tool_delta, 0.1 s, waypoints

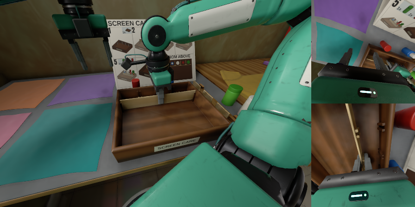R 18 240 309, 8 100 1, -22 0 97, 9. L -185 119 337, 0 100 -1, 92 0 39, 66. Base. Head -36 40. Camera 278, 0 65 76, 100 0 0

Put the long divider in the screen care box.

R501500509499499500491 L500500500500501499500 E502500
